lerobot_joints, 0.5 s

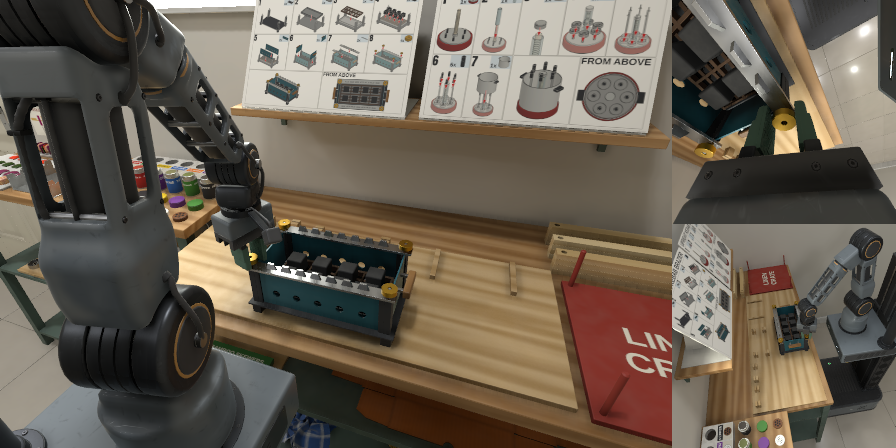R joints -14 2 138 0 41 122, 344 68 149, 0 0 -100, -95 31 0, 27. Torso joints 534. Base. Camera -119 -298 560, 79 32 -52, 36 -93 -3
{"j1.pos": -13.7, "j2.pos": 1.7, "j3.pos": 137.8, "j4.pos": -0.4, "j5.pos": 40.5, "j6.pos": 122.0, "grip.pos": 29, "t1.pos": 533.6, "forward.pos": 0.0, "left.pos": 0.0, "turn_left.pos": 0.0}

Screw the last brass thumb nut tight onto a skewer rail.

{"j1.pos": -13.9, "j2.pos": 1.8, "j3.pos": 137.7, "j4.pos": -0.3, "j5.pos": 40.7, "j6.pos": 168.4, "grip.pos": 17, "t1.pos": 533.6, "forward.pos": 0.1, "left.pos": 0.0, "turn_left.pos": 0.0}
